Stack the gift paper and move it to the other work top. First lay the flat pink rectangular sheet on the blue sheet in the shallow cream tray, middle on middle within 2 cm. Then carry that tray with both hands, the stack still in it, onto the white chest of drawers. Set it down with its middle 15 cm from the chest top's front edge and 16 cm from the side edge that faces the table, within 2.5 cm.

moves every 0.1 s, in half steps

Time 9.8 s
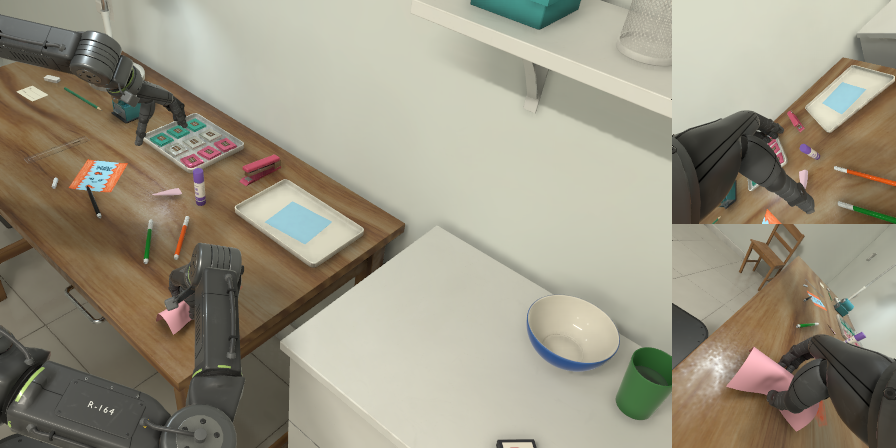C541 R443725451499600501439499579027t513521604i520558605m505562605r492535550l482534546e463694361 L425674516500600500431500428081t513510603i518411604m503410605r489410602l476412586e332628508

R498466500i500498500r500500501l501500501
R498460500r500500502
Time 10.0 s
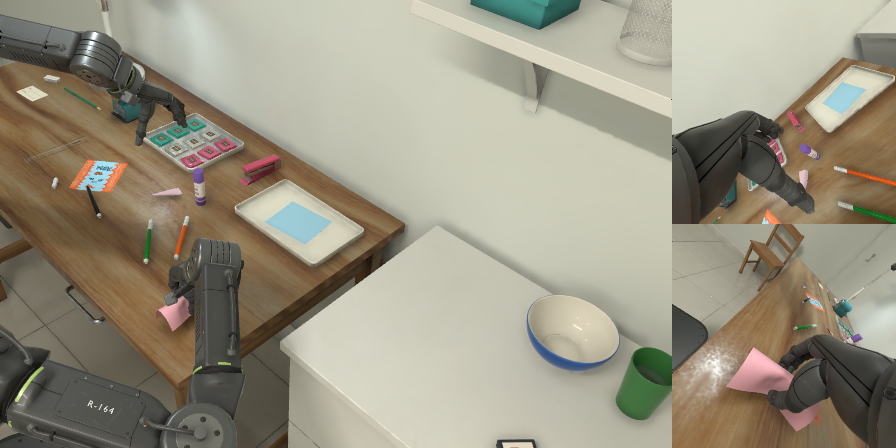C541 R443722451499600501439499580025t513521604i520557605m505561605r492535551l482534546e463693361 L425674516500600500431500428081t513510603i518411604m503410605r489410602l476412586e332628508

R498460500l500500502
R498474500r500500502
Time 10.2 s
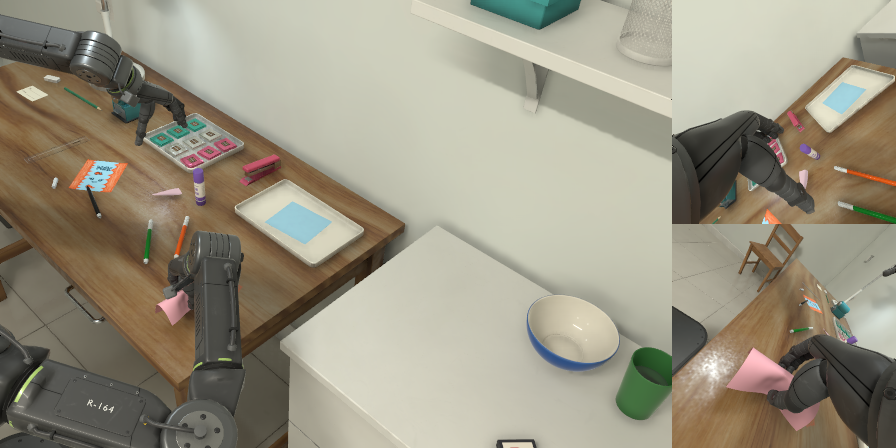C541 R443719451499600501439499579025t513521604i520557605m505561605r492535552l482534547e464692361 L425674516500600500431500428081t513510603i518411604m503410605r489410602l476412586e332628508

R498488500
R498496500l500499501
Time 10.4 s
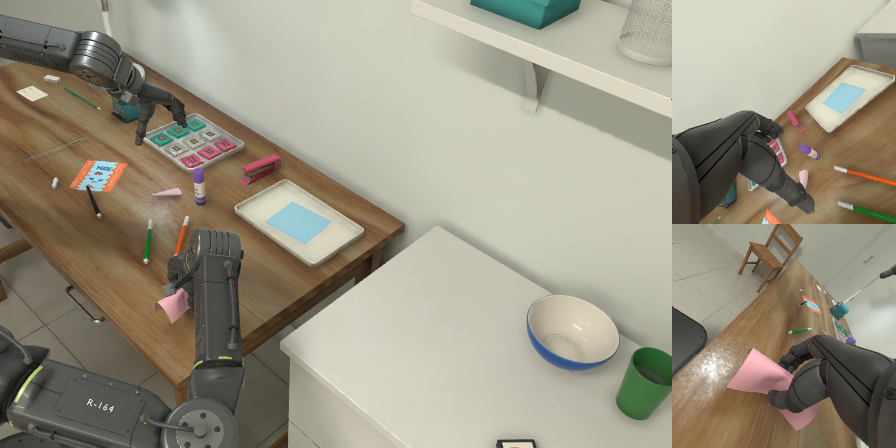C541 R443718451499600501439499579025t513521604i520557605m505561605r492535553l482533548e464692362 L425674516500600500431500428081t513510603i518411604m503410605r489410602l476412586e332628508

Rr500499501
hold
R500498502l501500501 L498500501t500498501i500502501m500503500r500503500l500502501
R507492514500508500500t500499500r500500501 L503504505502508499500t500492501i500508501m500508500r500508500l500506503
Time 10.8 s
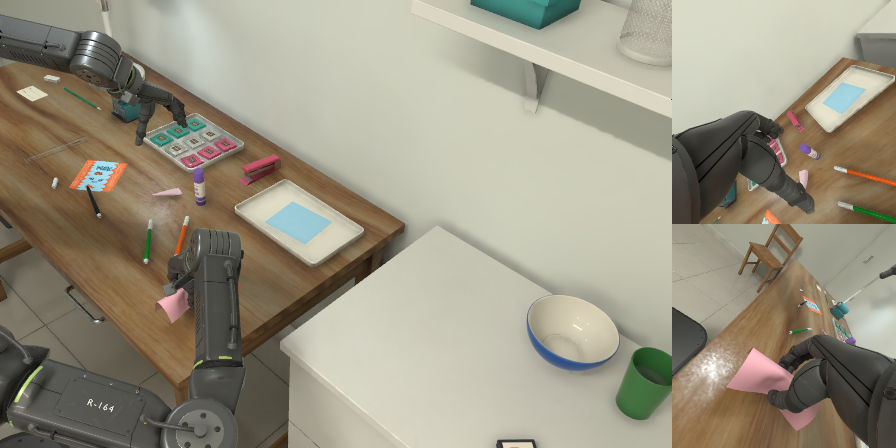C541 R444718451499600501439499579025t513521604i520557605m505561605r492534554l482533548e464692362 L425674516500600500431500428081t513510603i518411604m503411605r489410602l476413586e332629509

R518486527500516500500 L512508509504518499500t500489501i500512501m500512500r500512500l500508504
R530482546502526500500 L521514515508528500500t500488500i500512500m500512500r500512500
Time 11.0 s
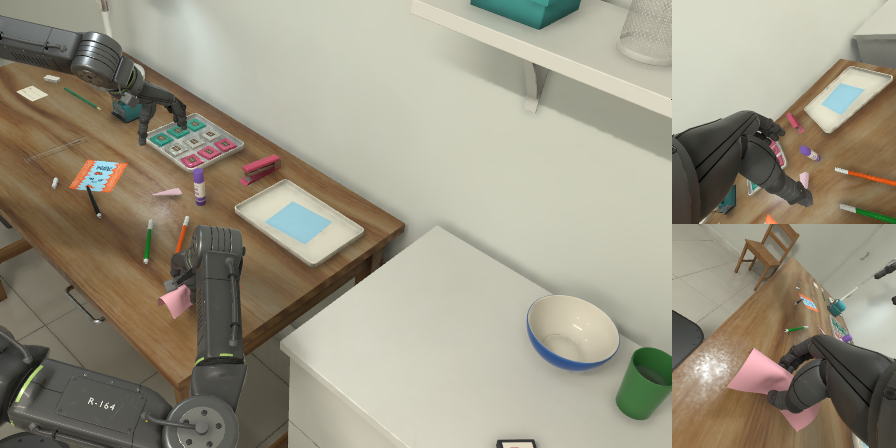C541 R445717453499600501443499582026t513520604i520557605m505561605r492534554l482533549e464692364 L426675517500600501428501431073t513503605i518419606m503418605r490417602l476417588e333630509

R540480559502532499500 L526518520510534500500t500488500i500511500m500512500r500512500l501506503
R545482570502538499500 L530522521512540501500t500488500i500511500m500512500r500512500l501509502
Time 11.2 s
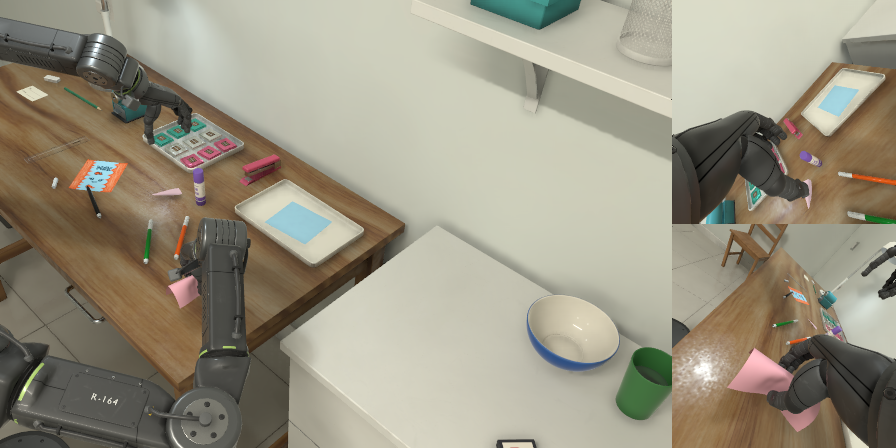C541 R449715458499600501451498587026t513520604i520557605m505561605r492534554l482533549e465692367 L428677518500600504421502439059t513496604i518426605m503425605r490425602l476421590e334632511

R550484575502542499500 L531522524513542499500t500486500i500512500m500512500r500512500l500513502
R553488580504544499500e504494561 L533524524513542499500t500487500i500511500m500512500r500512500l500514501
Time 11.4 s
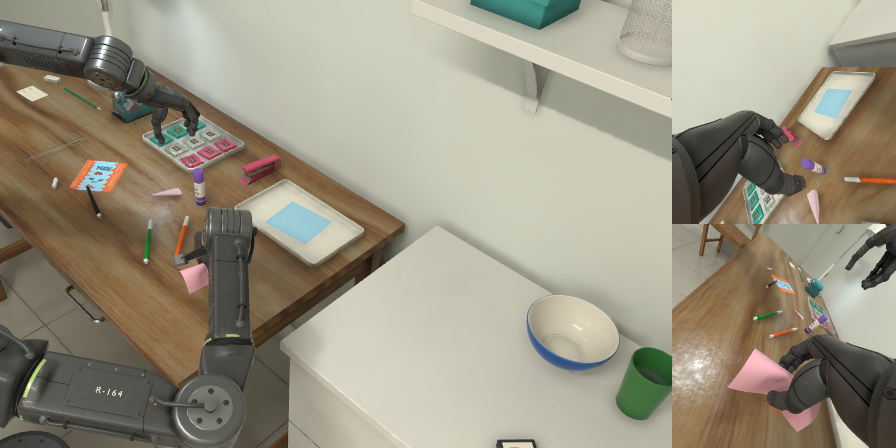C541 R453714465499600501462498593026t513520604i520557605m505561605r492534554l482533549e465692373 L431679521500600508413504450044t513489605i518433606m503432605r490432602l477428592e335635512

R555492583505546497500e502494562 L533524524513542499500t500499500i500502500m500502500r500506500l500508500
R556496583505546497500e499494564 L533524524513542499500t500492498i500505499m500502499r500506500l500507500
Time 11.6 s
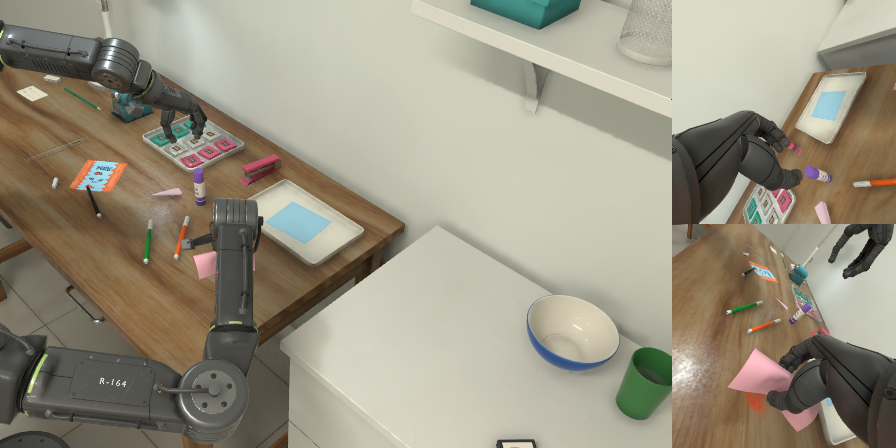C541 R459713473499600502476498597026t513520604i520557605m505561605r492534554l482533549e466691378 L435681523501599512408506462032t513483605i518438606m503438605r490439602l477436592e337638514

R556498583505546497500 L531522524513542499500t500501500i500503500m500502500r500502500l500501500
R555500583505546497500 L531524524513542499500t500497500i500505500m500505500r500503500l500503500
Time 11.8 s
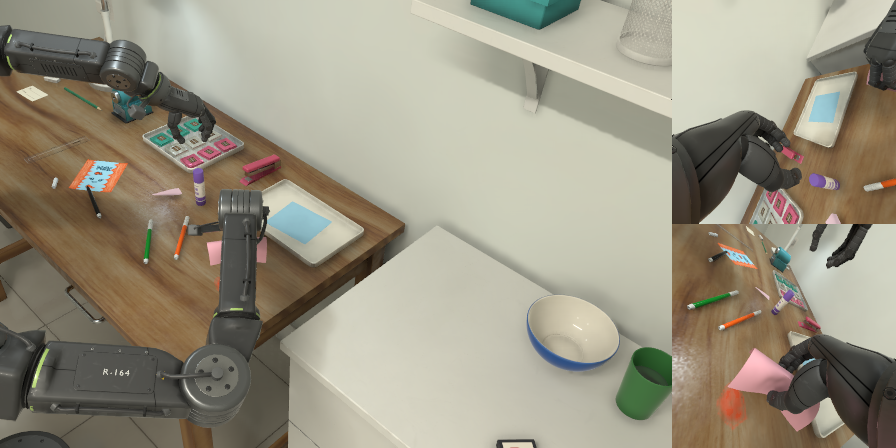C541 R464713480500600503490497599026t513520604i520557605m505561605r492534554l482533549e466690384 L438684526503599515403507475030t513481604i518440605m503438605r490441602l477438592e339641515

R555498583505546497500 L531522524513544499500t500498501
R555498581505544497500 L533524524513544499500t501491499i500504499
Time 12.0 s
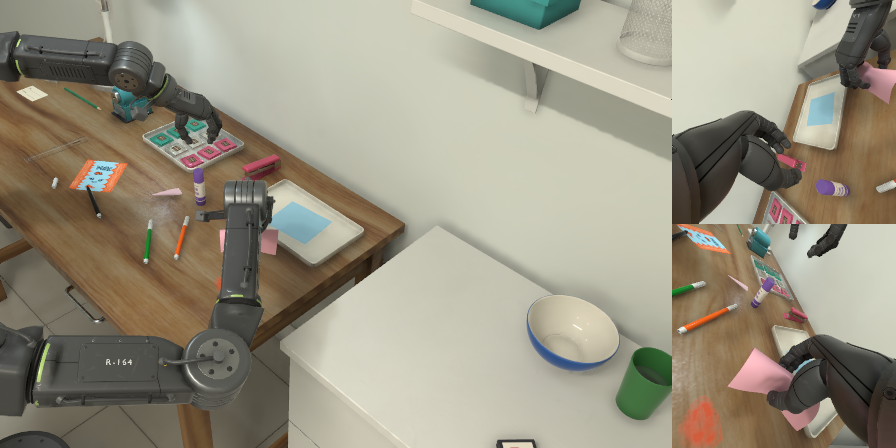C541 R469713488501600504504496600026t513520604i520557605m505561605r492534554l482533549e465690391 L441686528505598518401507489027t513481604i518442605m503441605r490442602l477439592e341645516

R557498581503544497500 L533524524513542499500t502478494i500511497m500505498
R555500581503546497500 L531524524513542499500t500497500i500502500m500501500
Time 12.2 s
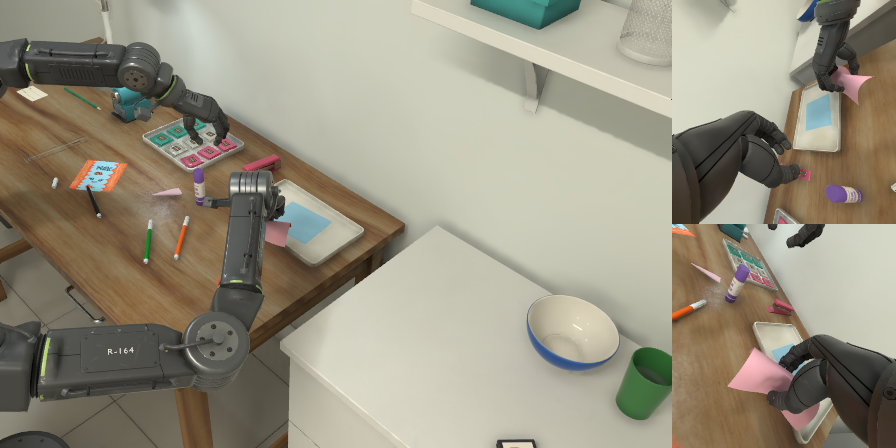C541 R474713495501600504518495598026t513520604i520557605m505561605r492534554l482533549e463689398 L445688530508597521400508503017t514473603i518445604m503442605r490442602l477440592e344650517

R555500583505546497500 L531522524515542499500t499506501i500497501
R552506578505544497500 L531522524515542499500
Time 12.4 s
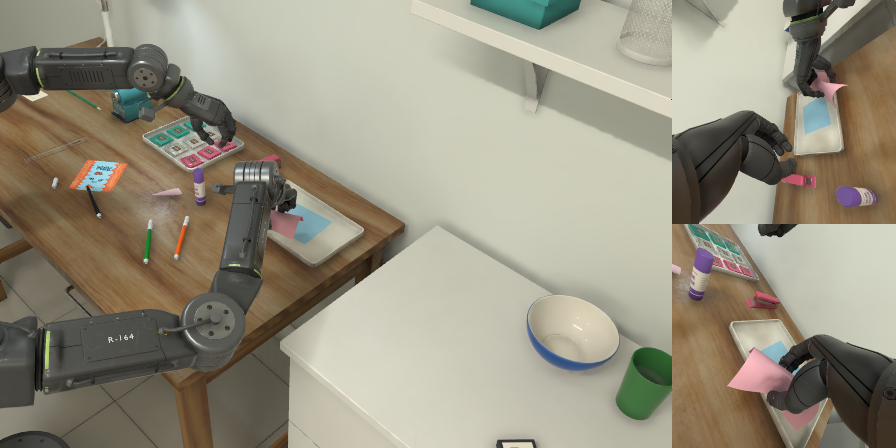C541 R480714503502600505532495595026t513520604i520557605m505561605r492534554l482533549e461688407 L448690533511596524402507517015t513472603i518446605m503443605r490442602l477440592e347654517

R549510571505540497500 L531522524512542501500
R541514561503534497500 L528522521512538501500
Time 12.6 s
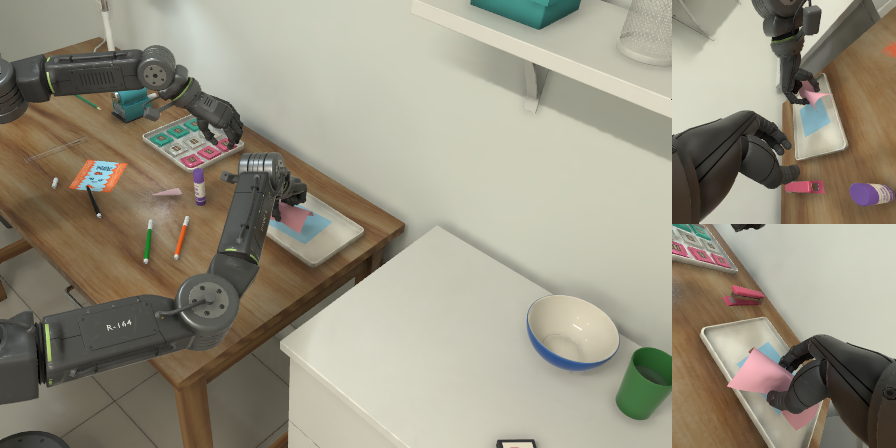C541 R484715510503600505544494590026t513520604i520557605m505561605r492534554l482533549e457686414 L451692535514596526405506530023t513478604i518443605m503443605r490442602l477440592e351658516

R533516551503530497500 L525518516510532500500
R526520539503524497500 L520514513509526498500
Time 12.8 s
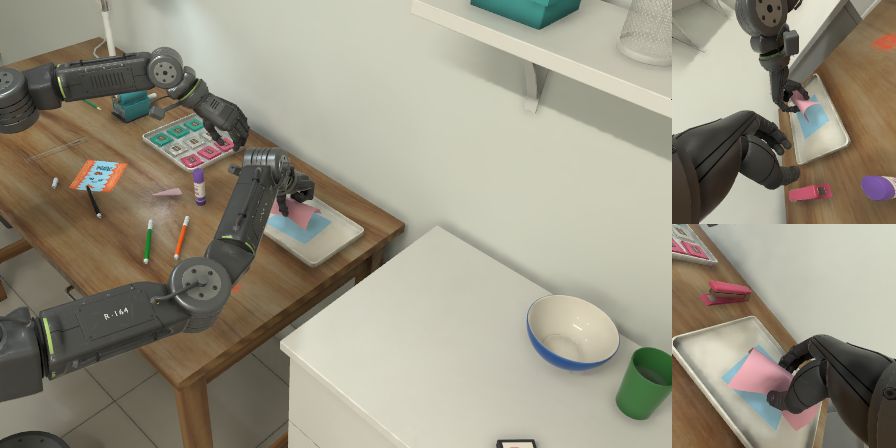C541 R488716515503600505552494585026t513520604i520557605m505561605r492534554l482533549e453685421 L454694537517595527409504541024t512479604i518443605m503443605r490442602l477440592e356662514

R518518527503520497500 L513510507506520499500
R509512514 L505506503
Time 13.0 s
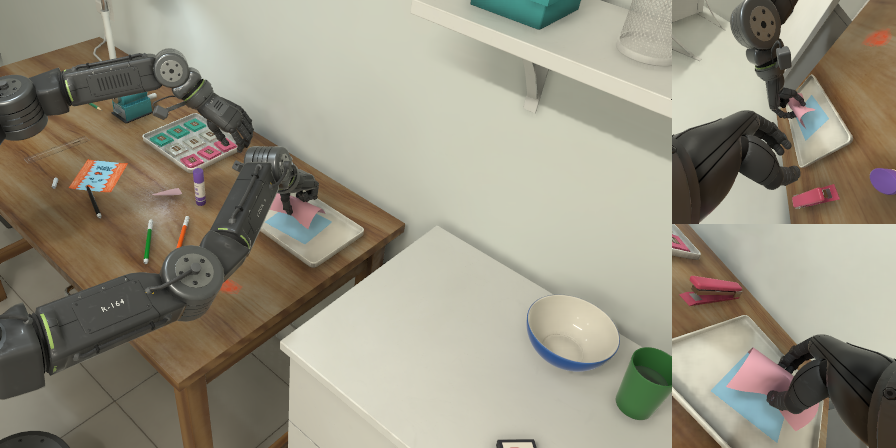C541 R490718518504600506557493582026t513520604i520557605m505561605r492534554l482533549e450684426 L455695539519594527412504547024t512479604i518443605m503443605r490442602l477440592e360663512

hold
R500500498500502498500
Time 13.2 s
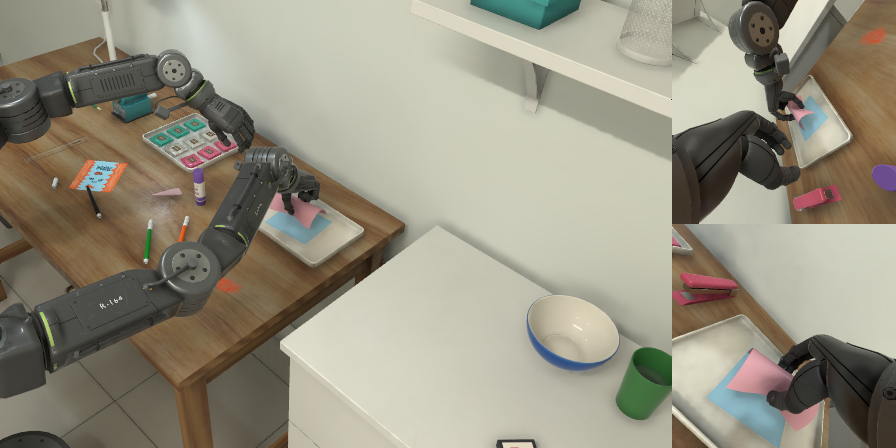C541 R490719519505600506559492580026t513520604i520557605m505561605r492534554l482533549e449684427 L456696539519594528413504549024t512479604i518443605m503443605r490442602l477440592e361664511

hold
hold
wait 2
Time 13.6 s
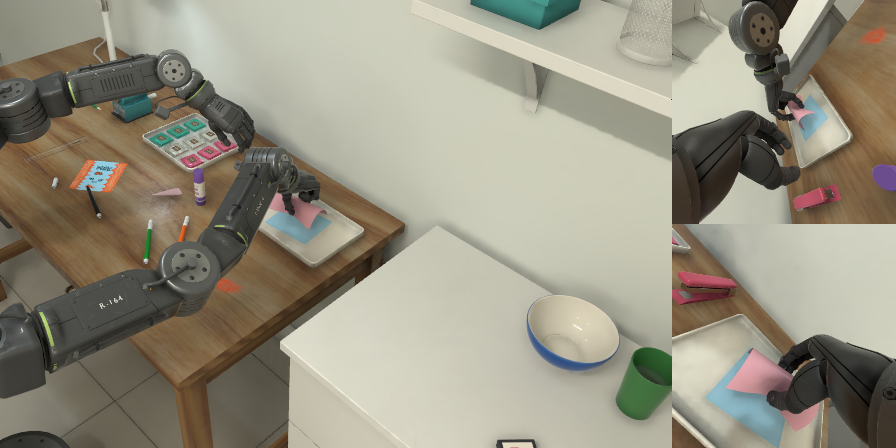C541 R491719519505600506559492580026t513520604i520557605m505561605r492534554l482533549e449684427 L456696539519594528413503549024t512479604i518443605m503443605r490442602l477440592e361664511

L497496497
L495496497
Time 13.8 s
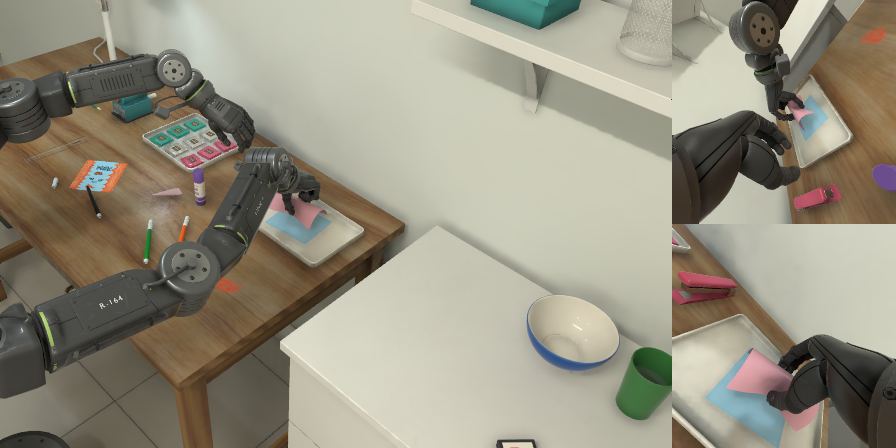C541 R491719519505600506559492580026t513520604i520557605m505561605r492534554l482533549e449684427 L456696539519594528413503549024t512479604i518443605m503443605r490442602l477440592e361664511

hold
hold
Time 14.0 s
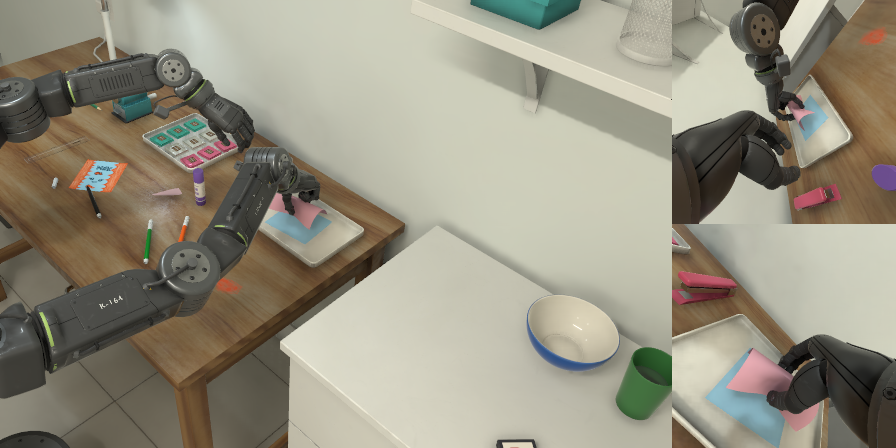C541 R491719519505600506559492580026t513520604i520557605m505561605r492534554l482533549e449684427 L456695539519594528413503549024t512479604i518443605m503443605r490442602l477440592e360664511

hold
R497514497505500495500
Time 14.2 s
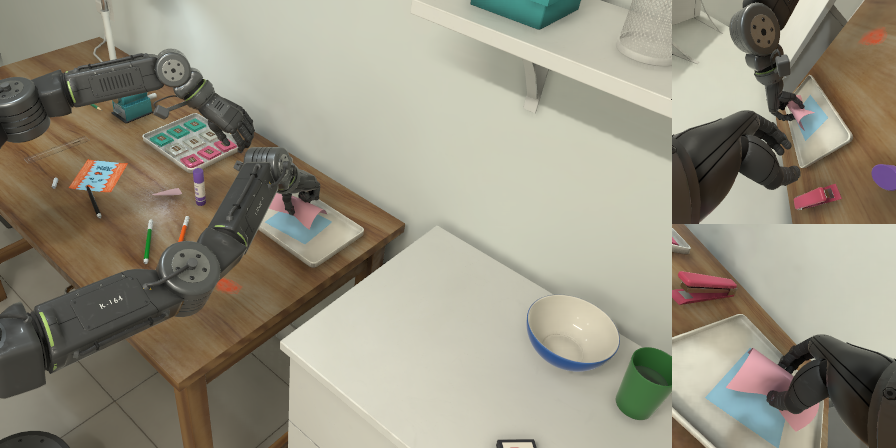C541 R491719519505600506559492580026t513520604i520557605m505561605r492534554l482533549e449684427 L456695539519594528413503549024t512479604i518443605m503443605r490442602l477440592e360664511

R495530497509500490500
R495538497509500490500e511528480
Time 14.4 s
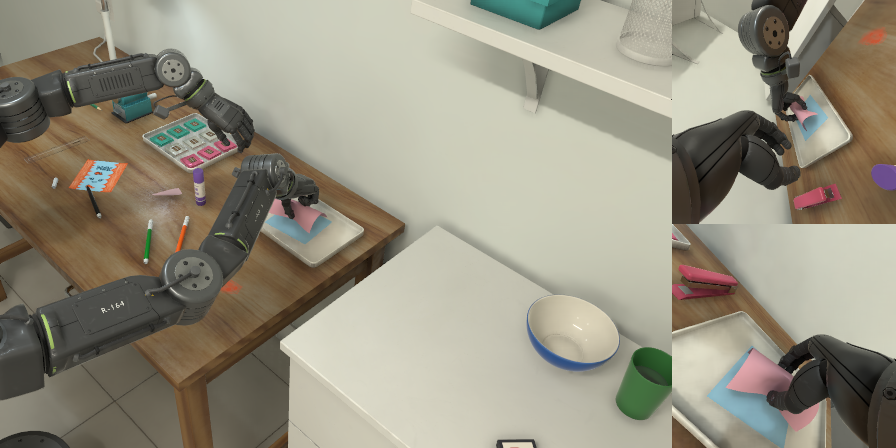C541 R491722519509599509559487580026t513520604i520557605m505561605r492534554l482533549e450687425 L456695539519594528413503549024t512479604i518443605m503443605r490442602l477440592e360664511

R495534497
R497522497
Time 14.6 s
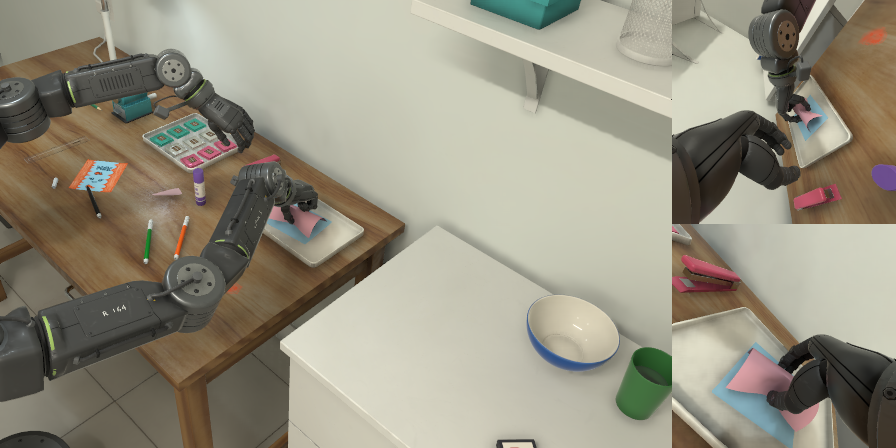C541 R490725519511599510559485580026t513520604i520557605m505561605r492534554l482533549e451689423 L456695539519594528413503549024t512479604i518443605m503443605r490442602l477440592e360664511

hold
Rt500497500i500504500m500502500
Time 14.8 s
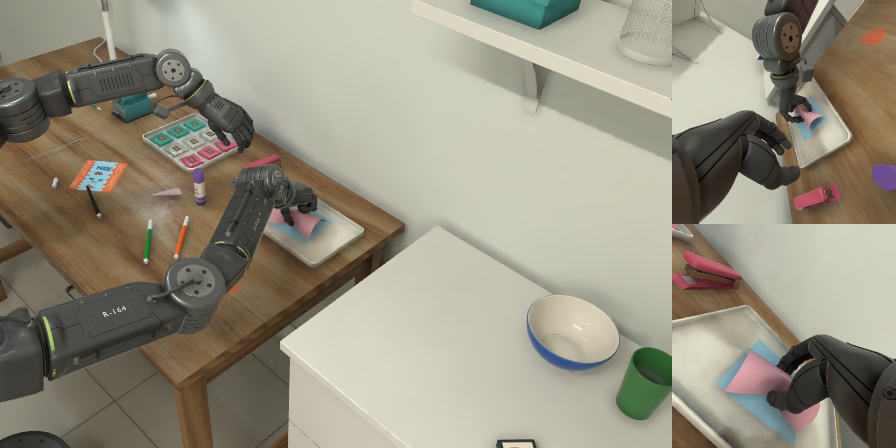C541 R490726519511599510559485580026t513520604i520557605m505561605r492534554l482533549e451689423 L456695539519594528413503549024t512479604i518443605m503443605r490442602l477440592e360664511

Rt500492501i500510501m500507501r500500501l500500501
Rt500488500i500514500m500510501
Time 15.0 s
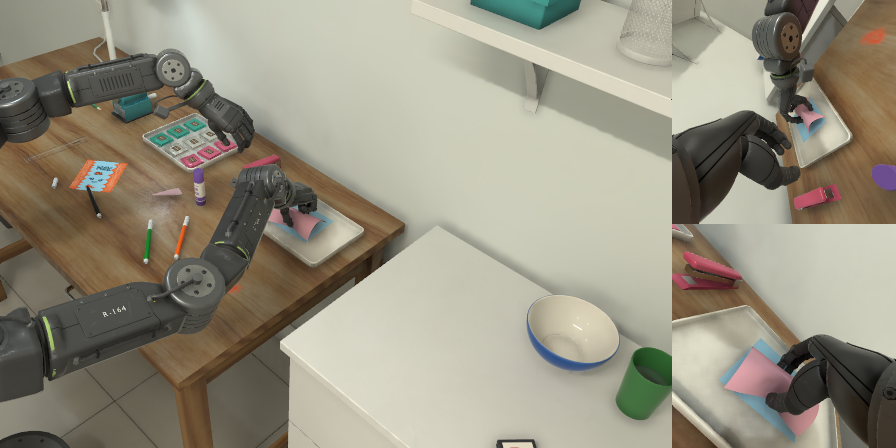C541 R490726519510599510559485580036t513515605i520563606m505564605r492534555l482533550e451689423 L456695539519594528413503549024t512479604i518443605m503443605r490442602l477440592e360664511

Rt500490500i500511500m500509500
hold
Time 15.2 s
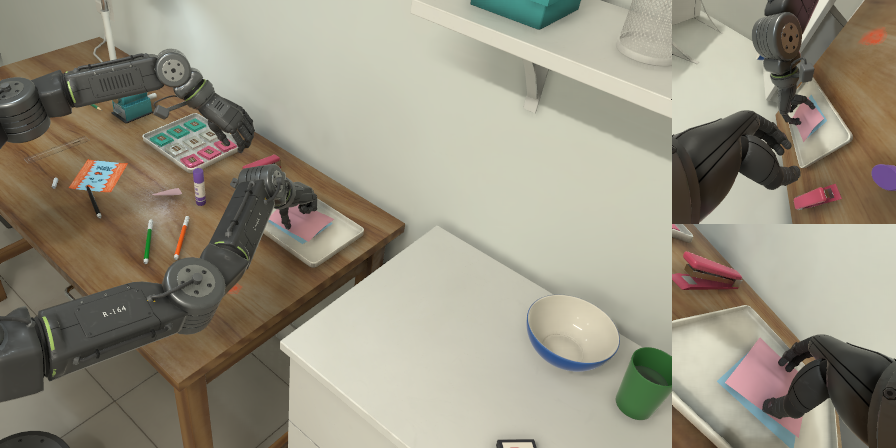C541 R490726519510599510559485580049t513509605i520570606m505570605r492534555l482533550e451689423 L456695539519594528413503549024t512479604i518443605m503443605r490442602l477440592e360664511

hold
hold
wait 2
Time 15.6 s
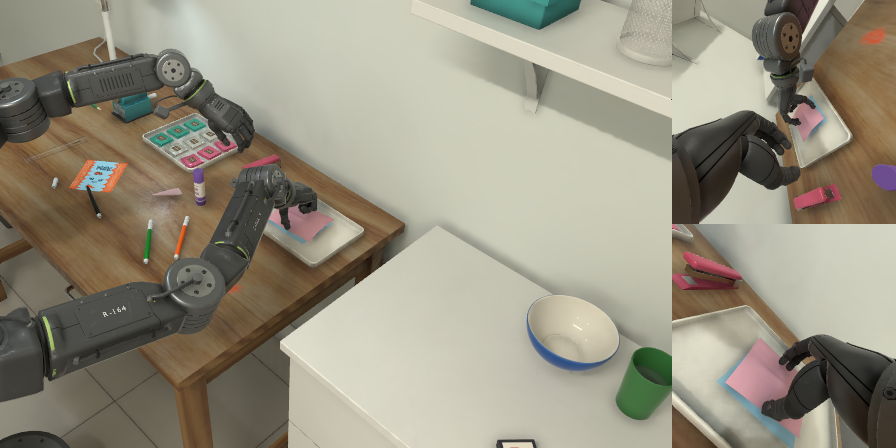C541 R490726519510599510559485580051t513507605i520571606m505572605r492534555l482533550e451689423 L456695539519594528413503549024t512479604i518443605m503443605r490442602l477440592e360664511

R499482498502504500500
R501468496504510501500
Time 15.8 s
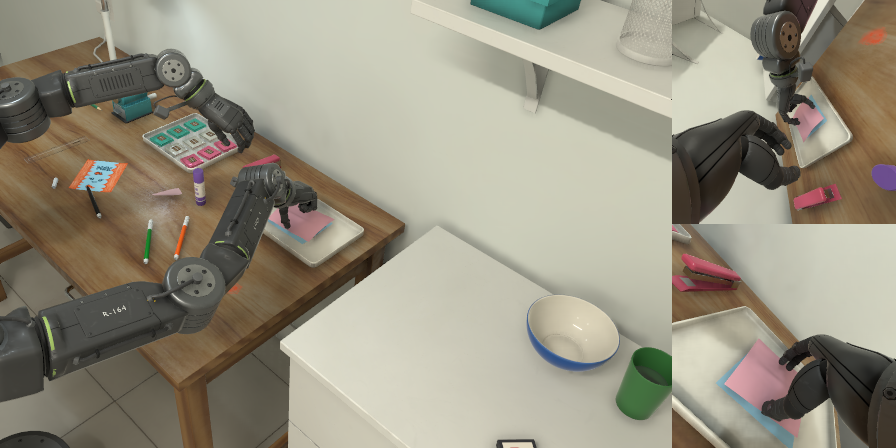C541 R490725519510599511560485579051t513507605i520571606m505572605r492534555l482533550e451689423 L456695539519594528413503549024t512479604i518443605m503443605r490442602l477440592e360664511

R501460494508520502500
R504464491511530505500t500504500i500498500m500497500
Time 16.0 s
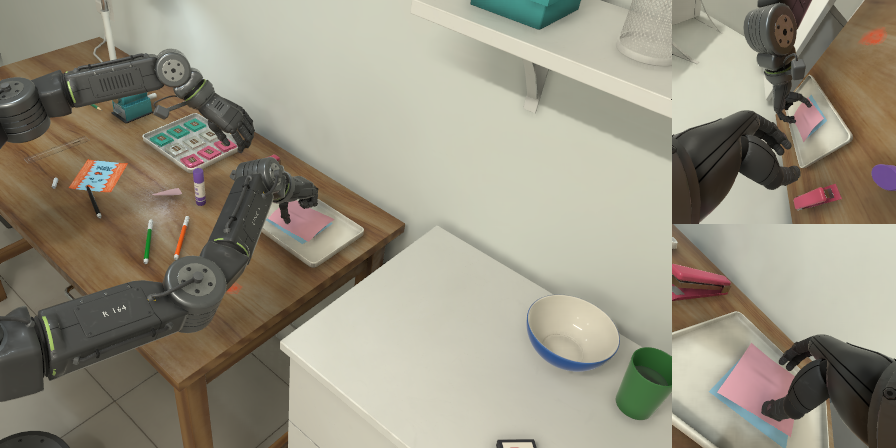C541 R491721519510599513565484574051t513507605i520571606m505572605r492534555l482533550e452688423 L456695539519594528413503549024t512479604i518443605m503443605r490442602l477440592e360664511

R510468486515538506500t500509500i500492500m500492500
R514472483515542506500t500512500i500488500m500488500
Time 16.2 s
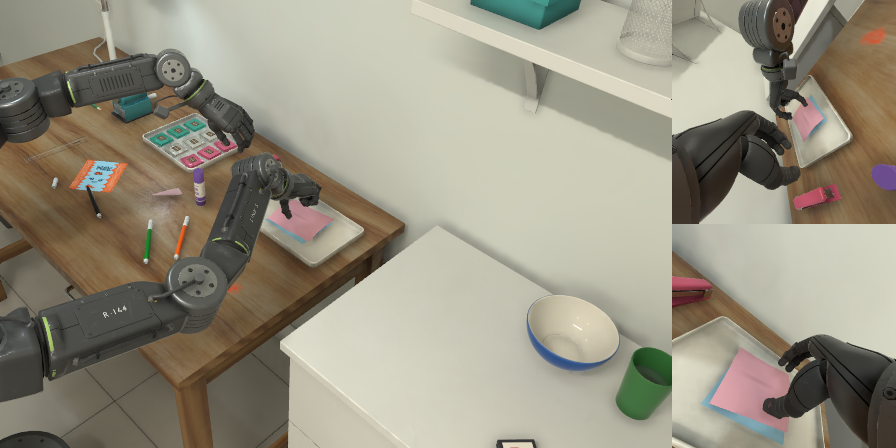C541 R492719518510598516574482564042t513512605i520567606m505567605r492534555l482533550e452688422 L456695539519594528413503549024t512479604i518443605m503443605r490442602l477440592e360664511

R517478479515542506500t500510500i500489500m500489500
R518482477515542506500t500504500i500498500m500498500r500500499l500500499
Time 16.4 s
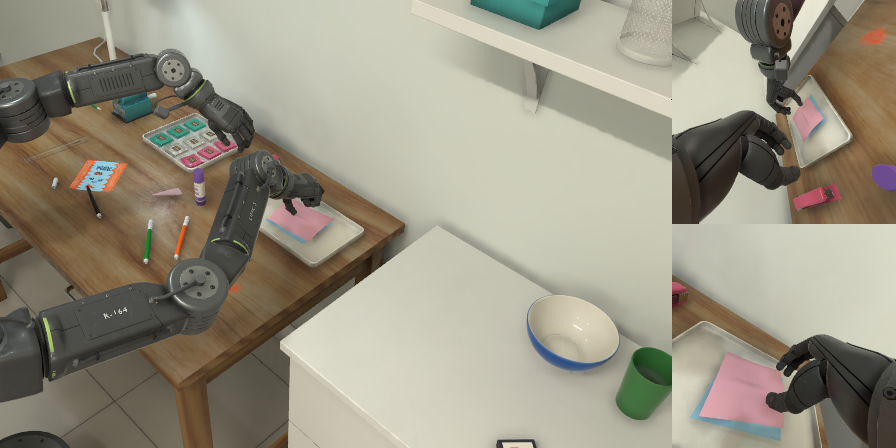C541 R494717516511597520583480553028t513519605i520560606m505560605r492534555l482533550e453687421 L456695539519594528413503549024t512479604i518443605m503443605r490442602l477440592e360664511

R520488476515542506500t500500499i500498500m500499500r499500500l500500501
R522492474515542506500t500500499i500498500l500500501
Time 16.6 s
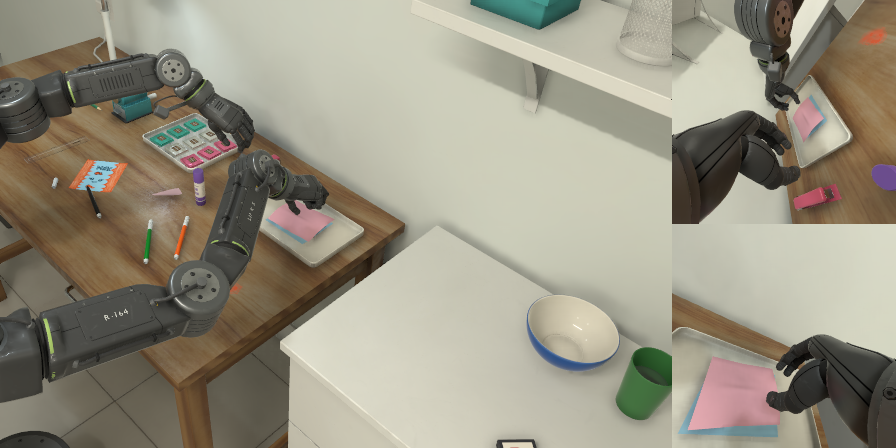C541 R496716514512597523589480540029t513519604i520560606m505561605r491534555l482533550e453688420 L456695539519594528413503549024t512479604i518443605m503443605r490442602l477440592e360664511

R524496475515542506500t500504499i500495499m500496499r500500499l500500499
R523496473515542506500t500501500i500498499m500498500r501500500l500500499e500500502
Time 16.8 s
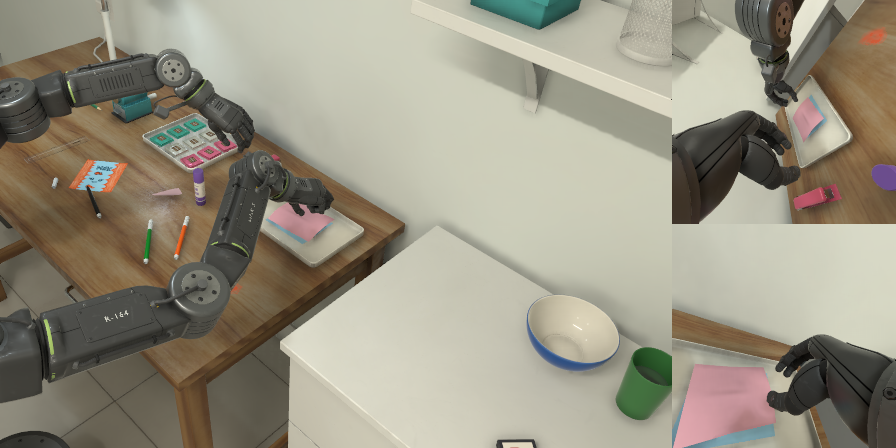C541 R498715512513596526594480527025t513520604i520557605m505559605r491534555l482533550e454688420 L456695539519594528413503549024t512479604i518443605m503443605r490442602l477440592e360664511

R522498474513542505500t500501500i500498499e497494505
R522496474513542505500t500503500i500498500m500499500r500500499l500500499 L497500495
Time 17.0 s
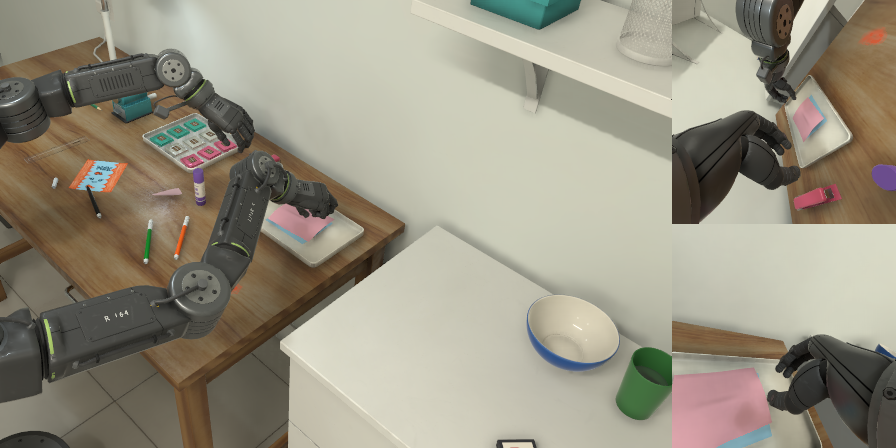C541 R501715510515595529597481513024t513520604i520556605m505558605r492534555l482533549e454688420 L456695539519594528413503549024t512479604i518443605m503443605r490442602l477440592e360664511

R522498474515542506500t500499500i500501500m500501500r500500501l500500501 L507510487
R522498474515542506500t500504499i500499500m500498499r499500499l500500499 L515524481
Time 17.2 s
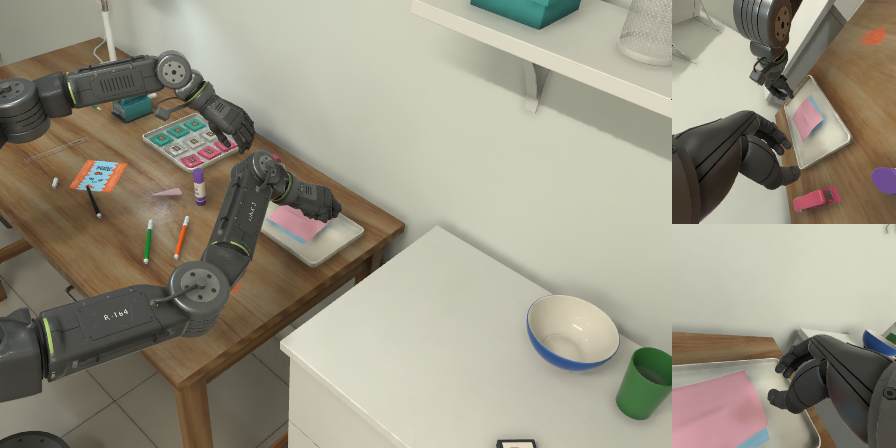C541 R503715508517594531598483499023t513521604i520556605m505558605r492534555l482533549e453688420 L457697538519594528413503549024t512479604i518443605m503443605r490442602l477440592e361664511

R522498474515542506500t500499501i500502501m500500501r500500501l500500501 L522536476500502498500
R522498474513542505500t500503500i500499500m500499500l501500500 L522544476e520518486
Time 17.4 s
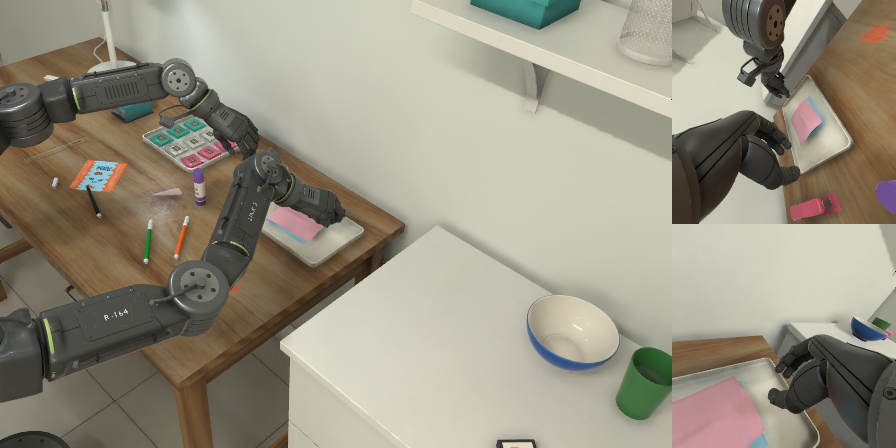C541 R505715506519592533598485485022t513522604i520557605m505558605r492534555l482533549e453688421 L459700536520594528413504549024t512479604i518443605m503443605r490442602l477440592e362666510

R520498474513542505500t500503500m500499500r500500498l501500499e492484517 L515550481
R520500476515542506500t500499500i500501500m501500500r500500501l500500501e494470515 L509550488
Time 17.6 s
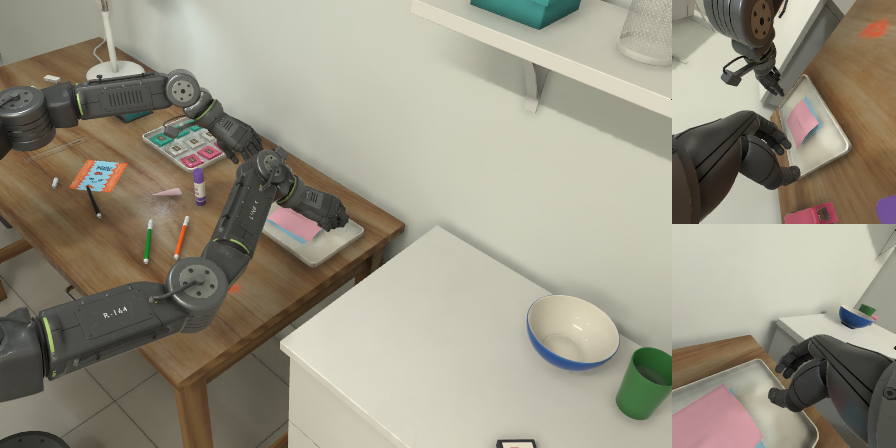C541 R507715503522591534595488472020t513524604i520556605m505557605r492534554l482533549e452687422 L461705534520594528413504549024t512479604i518443605m503443605r490442602l477440592e363667509

R520502476515542506500m500500501r500500501l500500501e494458517 L504552491
R520504476515542506500l500500501e490460518 L501554494
